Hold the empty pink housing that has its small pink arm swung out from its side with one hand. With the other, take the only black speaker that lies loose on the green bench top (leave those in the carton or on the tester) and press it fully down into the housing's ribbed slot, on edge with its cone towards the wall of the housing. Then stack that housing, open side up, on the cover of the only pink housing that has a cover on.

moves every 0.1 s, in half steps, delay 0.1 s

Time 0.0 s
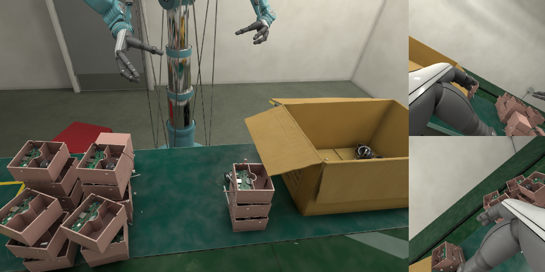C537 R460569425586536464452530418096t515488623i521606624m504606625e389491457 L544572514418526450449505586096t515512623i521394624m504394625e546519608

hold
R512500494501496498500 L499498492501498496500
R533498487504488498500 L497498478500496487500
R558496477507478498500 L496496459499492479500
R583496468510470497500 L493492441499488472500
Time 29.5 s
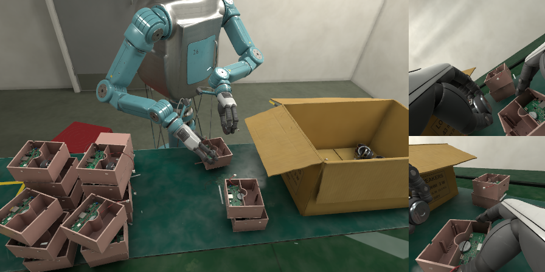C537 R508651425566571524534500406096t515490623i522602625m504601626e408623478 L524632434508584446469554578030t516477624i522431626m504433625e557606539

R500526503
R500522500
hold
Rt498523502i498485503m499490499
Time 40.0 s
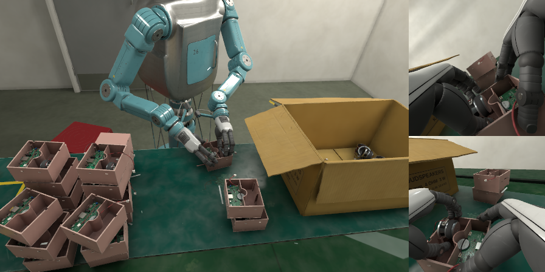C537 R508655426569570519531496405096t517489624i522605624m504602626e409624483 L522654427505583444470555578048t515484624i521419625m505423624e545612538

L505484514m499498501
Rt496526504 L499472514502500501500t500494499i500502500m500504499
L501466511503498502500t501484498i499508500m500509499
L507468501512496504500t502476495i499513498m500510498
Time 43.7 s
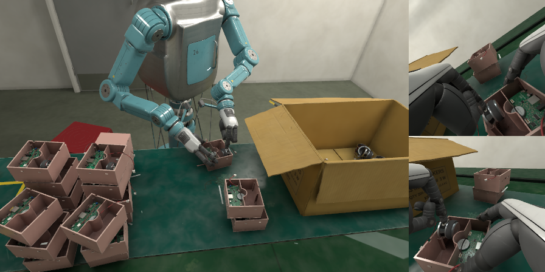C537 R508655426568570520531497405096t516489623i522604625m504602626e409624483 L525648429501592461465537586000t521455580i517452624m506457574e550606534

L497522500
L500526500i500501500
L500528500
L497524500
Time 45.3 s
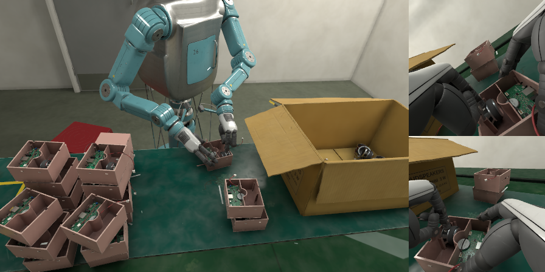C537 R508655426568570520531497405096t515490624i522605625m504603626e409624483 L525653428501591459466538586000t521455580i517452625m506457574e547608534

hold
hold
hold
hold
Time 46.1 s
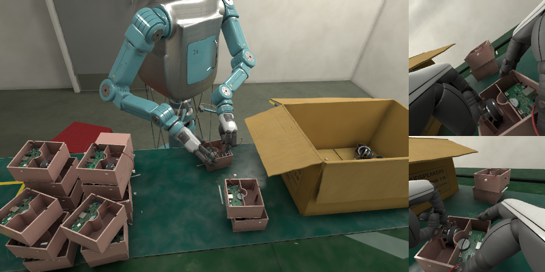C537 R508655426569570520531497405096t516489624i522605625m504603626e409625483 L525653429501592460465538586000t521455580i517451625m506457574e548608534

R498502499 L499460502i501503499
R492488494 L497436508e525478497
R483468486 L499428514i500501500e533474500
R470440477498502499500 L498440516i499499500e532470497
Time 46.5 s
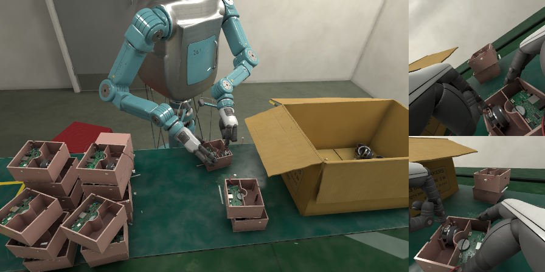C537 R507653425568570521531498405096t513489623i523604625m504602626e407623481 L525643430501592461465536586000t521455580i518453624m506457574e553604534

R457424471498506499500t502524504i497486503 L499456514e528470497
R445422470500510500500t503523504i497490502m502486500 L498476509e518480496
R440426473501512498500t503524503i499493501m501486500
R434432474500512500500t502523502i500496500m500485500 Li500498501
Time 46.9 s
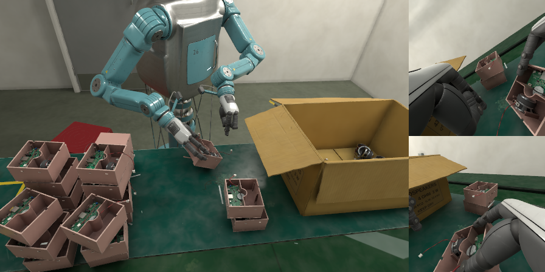C537 R497638419569570517526497403085t514497625i520587629m504606626e399616479 L524635432501592462465536586000t521456580i518454624m506457574e557600533

R431434474500512500500
R426438475500512500500t501521502
R424442477500512500500
R420446479500514500500
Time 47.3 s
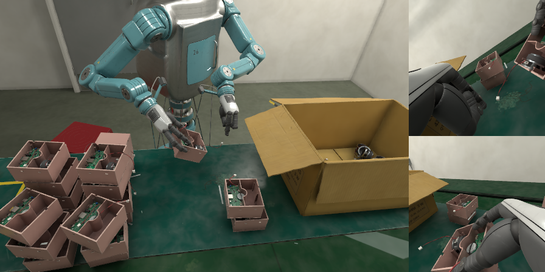C537 R481624414571570510517497402081t516500626i520583629m503610624e390607482 L524635432501592462465536586000t521456580i518452624m506457574e557600533

R418448479498514499500
R416452480498512499500
R414454481500512500500e481474534
R412458482500514500500e486478535
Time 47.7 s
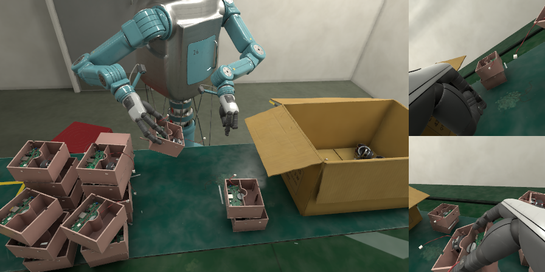C537 R464613410571570504508497400081t516501627i520584629m503610624e384600489 L524635432501592462465536586000t521456580i518452625m506457574e557600533

R411460484500514500500
R408464484500516500500e498496532
R407468486500516500500e509514527
R406478490498516499500
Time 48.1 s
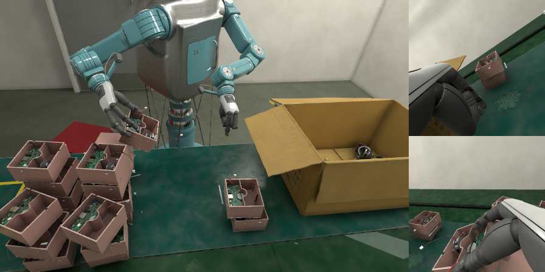C537 R447605406571570497498497400081t516501627i520584629m503610624e383597494 L524635432501592462465536586000t521456580i518452625m506457574e557600533

R410486496499518502500
R422498500499520502500
R438510505500520500500
R458520508500514500500
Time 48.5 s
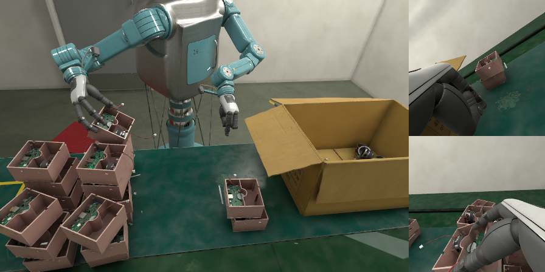C537 R426602405570570486483496401082t516500626i520584629m503611624e384599503 L524635432500592462465536586000t521456580i518452625m506457574e557600533

R477524510500508500500
R491516508
hold
hold
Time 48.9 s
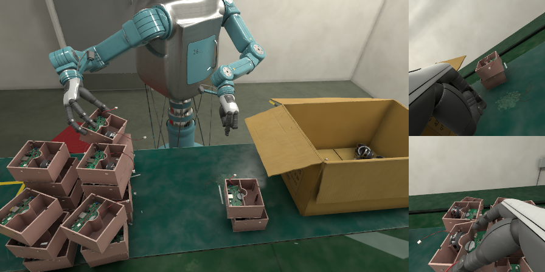C537 R422606407569570482478496403082t518500626i520584629m503611624e386600507 L524635432501592462465536586000t521456580i518452625m506457574e557600533

hold
hold
R497506500499500494500
R490510503497500488500
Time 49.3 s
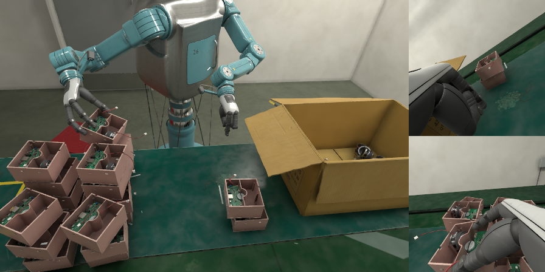C537 R422606407570570482478496402082t518500626i520584629m503611624e386600507 L524635432501592462465536586000t521456580i518452625m506457574e557600533

R485514503496500479500
R483516502497500475500
R483516502497500475500
R486516502496500476500
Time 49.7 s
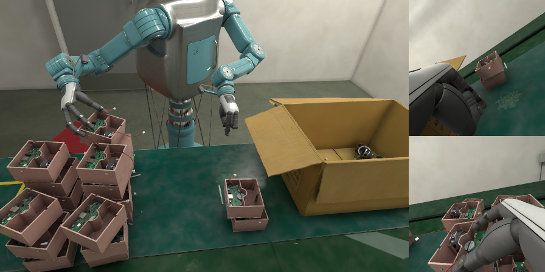C537 R419608407580557480478498403082t518500626i520584629m503611624e391606509 L524635432500592462465536586000t521456580i518452625m506457574e557600533

R489514501496500482500
R493510502499500489500
R497504500
hold
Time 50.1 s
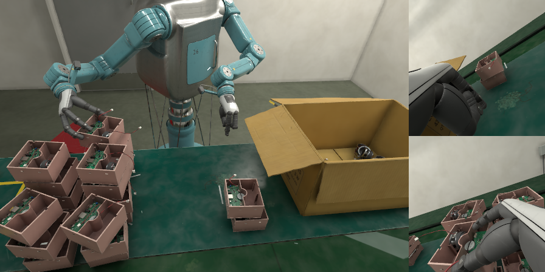C537 R417611408586547479477498403082t518500626i520584629m503611624e394610509 L524635432501592462465536586000t521456580i518452625m506457574e557600533

hold
hold
R503500500498500499500
R506500499498500496500
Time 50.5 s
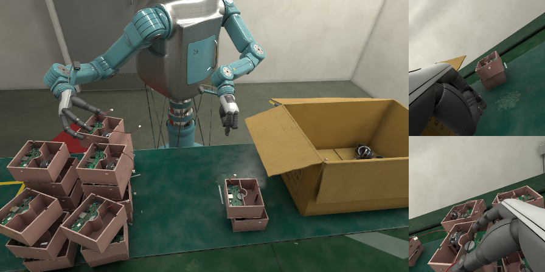C537 R417610407586547479477498403082t518500626i520584629m503611624e394610509 L524635432501592462465536586000t521456580i518452625m506457574e557600534

R511502496
R513502493500500497500
R517500491
R519500492
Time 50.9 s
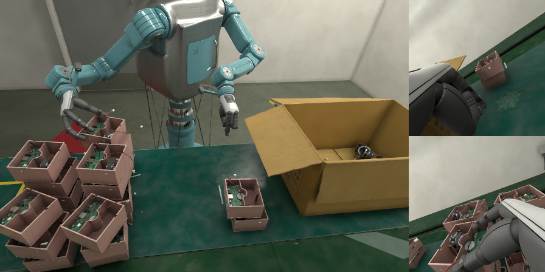C537 R419611407587545479477498403082t518500626i520584629m503611624e395611509 L524635432501592462465536586000t521456580i518452625m506457574e557600534

R519502492
R513504493501500498500
R508504496500500497500
R503506500
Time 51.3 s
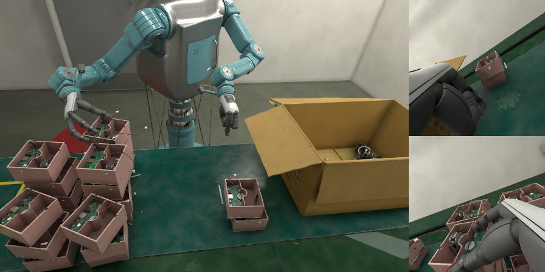C537 R423611405587544479477499403082t518500626i520584629m503611624e395612507 L524635432501592462465536586000t521456580i518452625m506457574e557600534

hold
R500504500
hold
hold
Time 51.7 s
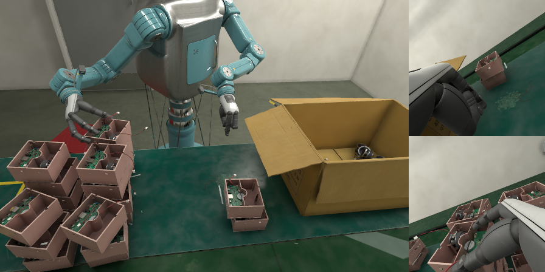C537 R423612405588543479477498403082t519500627i520584629m503611624e396612508 L524635432501592462465536586000t521456580i518452625m506457574e557600534

hold
L499496504
R501500498t497510501i500507499m501486501 L495492509
Rt496492497i501520495m501496499 L493488515
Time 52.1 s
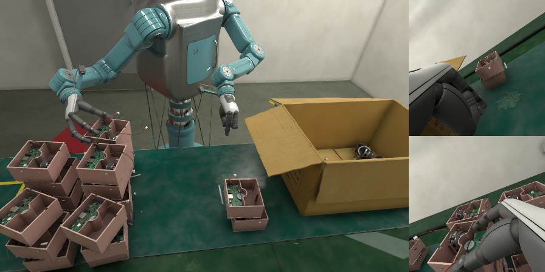C537 R423612405588543479477498403082t519500627i520584629m503611624e396612508 L524635433501592462465536586000t521456580i518452625m506457574e557600534

R500498500t496481493i501527492m501502497 L492486517
R499488502t497481492i501521492m501505497 L490484520
R497474500t499487494i501518493 L490484520
R494458501t500496498i500515494 L491484521
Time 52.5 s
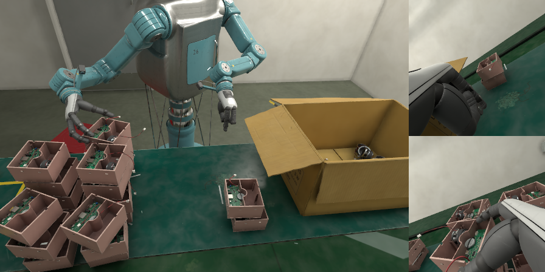C537 R423610405588543479477498403096t515482620i521605623m503617620e395611507 L522631437500592461465536586000t521456580i518452625m506457574e559601535

R488446503i500510496m501496501 L492484519
R480440512i500500501 L490484520
R475440519i500496502m500499501 L490484520
R477450523 L492488517
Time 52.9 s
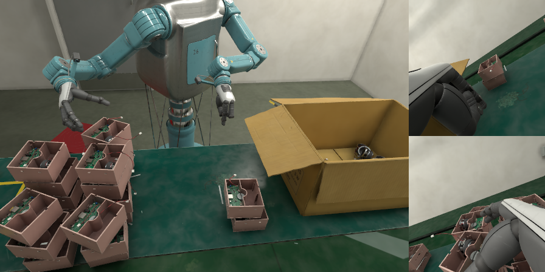C537 R420599407587544479477498403096t515481619i521616619m504614621e390606507 L520628441500592462465536586000t521456580i518452625m506457574e560601536

R481462521 L496492512
R487480513
hold
hold
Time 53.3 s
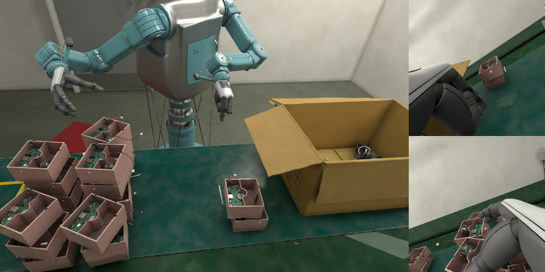C537 R416592410588543479477498403096t515481619i521613620m504614621e389603509 L519626443500592462465536586000t521456580i518452625m506457574e560601537

hold
hold
Lt500500508i499491502m500500504
Lt498508528i499472505m499495523
Lt496531542i500455503m498472544
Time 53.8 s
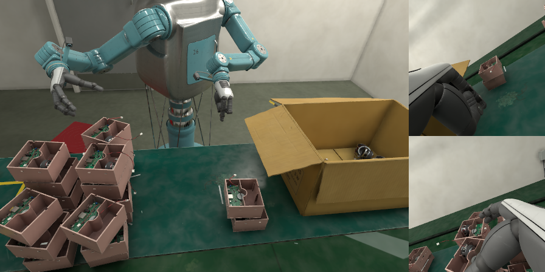C537 R416592410588543479477498403096t515481619i521613620m504614621e389603509 L519627443501592462465536586000t521455585i517449626m506457577e560601537

Lt495553533i503457499m498448543
Lt497547515i505467495m499449525
Lm500468507
Lt499510498m500483500
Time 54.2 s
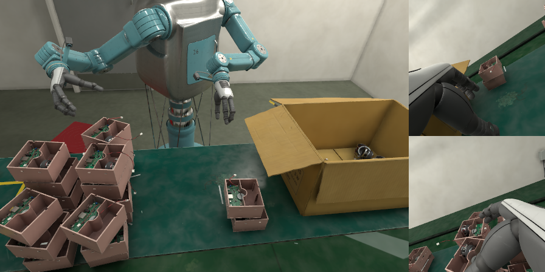C537 R416592410588543479477498403096t515481619i521613620m504614621e389603509 L519627443501592462465536586087t516506625i520403627m504406626e560601537

hold
hold
R501514496502506504500t500501501i500497502m500497502 Lt500501500
R502530491504512511500t500503502
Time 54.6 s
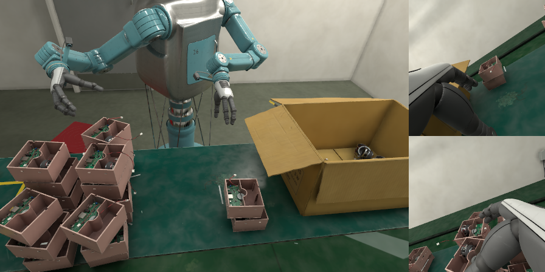C537 R416592410587544478477498403096t515481619i521613620m504613621e389603509 L519626443501592462465536586096t515512623i521398626m504394625e560601537

R503550487508518519500t500503501i500498501m500499500
R505562484509522525500t500510503i500494502m500496501
R508562483508520522500t500501500i500499500m500499500
R512552484505514516500i500501500
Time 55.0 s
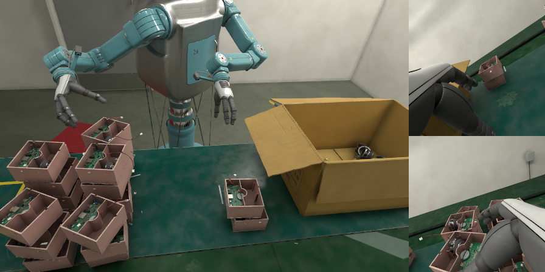C537 R417604407577557470464500407096t515487622i521608622m504610623e389603512 L519627443501592462465536586096t515512623i521398626m504394625e560601537

R518542486503508510500t500496499m500501500
R523534490m500501500
R519526492
R513518493
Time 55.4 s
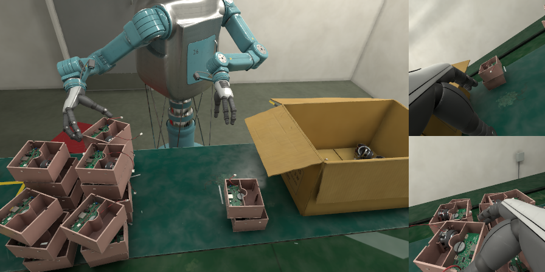C537 R420613404572561468460499409096t515484621i521610622m504610623e391606511 L519627443501592462465536586096t515512623i521398626m504394625e560601537

R508510496
hold
hold
hold
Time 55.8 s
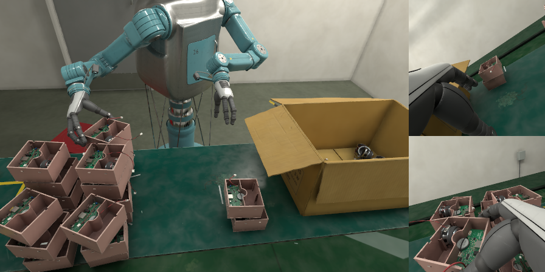C537 R422614403572561468460499409096t515483621i521610622m504610623e392607511 L519627443501592462465536586096t515512623i521398626m504394625e560601537

Rt500505502i500494503m500495502
hold
Rt500504502i500498501m500495502
Rt500498499m500496501
Rm500494500
